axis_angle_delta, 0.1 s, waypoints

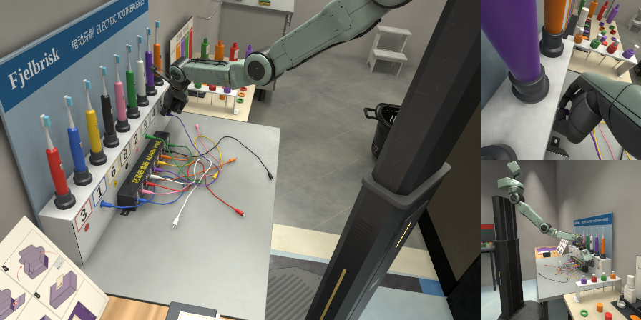R 772 162 92, 10 42 -90, 53 -79 -31, 0, tips 22 43 128, 25 69 130, 8 54 75, -13 52 68. Base. Camera -314 815 844, 55 -58 -60, -66 -75 11

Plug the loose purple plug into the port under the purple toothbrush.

position: 0.1 0.2 0.1; rotation: 0.55 -0.78 -0.29 2.2; thumb: 0.1 0.5 -0.2; index: 0.1 -0.5 -0.2; middle: 0.0 0.0 0.0; ring: 0.0 -0.1 0.0
base: 0.1 0.0 0.1
